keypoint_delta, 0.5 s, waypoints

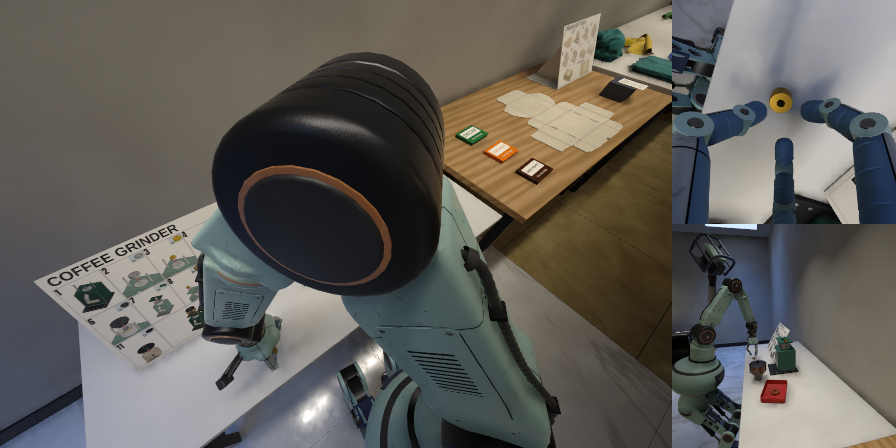R -164 648 117, 0 100 0, -54 0 84, 35, tips 0 -25 146, 22 12 147, -22 13 147. Base. Head -22 53. Camera 1453, 0 80 60, 100 0 0

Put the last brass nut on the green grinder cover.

R502537497502500495498500503t500500500i500500500m500500500 B500500500
